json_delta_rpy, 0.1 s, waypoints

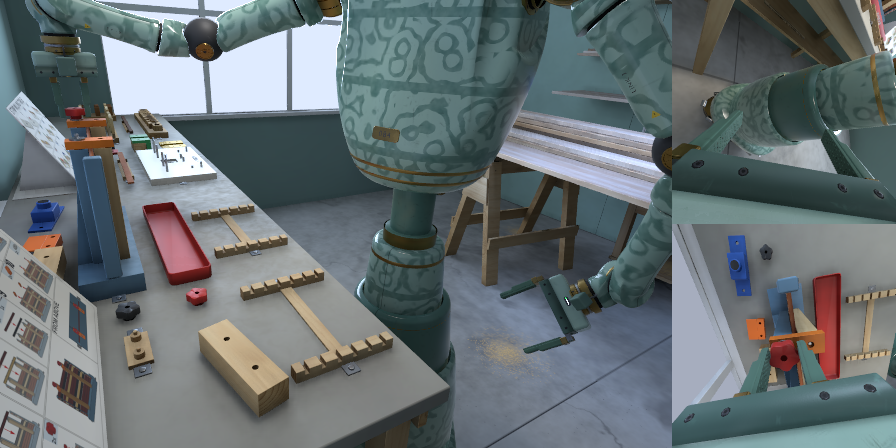R 461 -608 1103, 0 -1 -100, -96 28 0, 36. L -7 276 739, 30 -72 -62, -45 -68 58, 110. Base. Camera 814 428 1258, -72 -58 -39, -64 77 4

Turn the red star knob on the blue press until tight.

{"right": {"position": {"x": -0.8, "y": 1.8, "z": 0.6}, "rotation": {"roll": 0.0, "pitch": 0.0, "yaw": 0.9}, "grip": 0.00}, "left": {"position": {"x": -0.4, "y": 0.7, "z": 0.2}}, "base": {"forward": 0.0, "left": -0.1, "turn_left": 0.0}}
